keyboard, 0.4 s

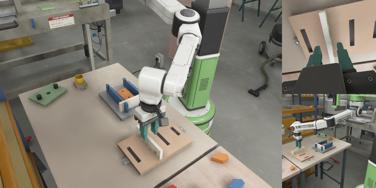R 35 589 543, 0 100 0, 82 0 57, 36. Base. Camera 681, 1 61 79, 100 -1 0

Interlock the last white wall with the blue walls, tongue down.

> f26 x27
